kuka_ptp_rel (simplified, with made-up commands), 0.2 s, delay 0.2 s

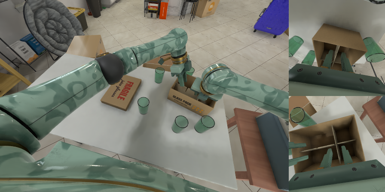R joints 76 37 -82 111 82 -111 -53, 515 -164 892, 40 -13 -91, -31 -95 0, 30. L joints 80 -5 -69 43 113 -97 -36, 567 -76 903, -13 -40 -91, 95 -31 0, 26. Torso joints 307. Base. Head 15 56. Camera 147 18 1331, 55 15 -82, 26 -97 0

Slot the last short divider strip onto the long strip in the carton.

R: PTP_REL {A1 5.49, A2 -1.21, A3 1.39, A4 -4.48, A5 13.81, A6 -1.64, A7 4.91}
L: PTP_REL {A1 0.93, A2 8.22, A3 -1.71, A4 12.46, A5 3.21, A6 -3.71, A7 8.14}
